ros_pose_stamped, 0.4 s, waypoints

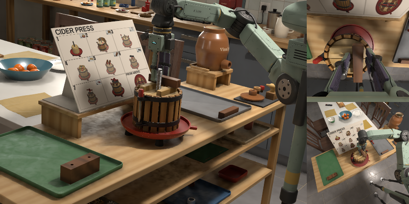R 599 299 211, 0 0 -100, 23 -97 0, 43. Base. Camera -631 1433 657, 70 -64 -31, -65 -75 8
pose: {position: {x: 0.5986, y: 0.2993, z: 0.2114}, orientation: {x: -0.993, y: -0.117, z: 0.000, w: 0.001}}
gripper: {position: 0.0432}
base: {forward: 0.0000, left: 0.0000, turn_left: 0.000}

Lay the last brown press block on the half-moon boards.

pose: {position: {x: 0.5986, y: 0.2992, z: 0.2181}, orientation: {x: -0.993, y: -0.115, z: 0.000, w: 0.004}}
gripper: {position: 0.0543}
base: {forward: -0.0001, left: 0.0001, turn_left: 0.000}
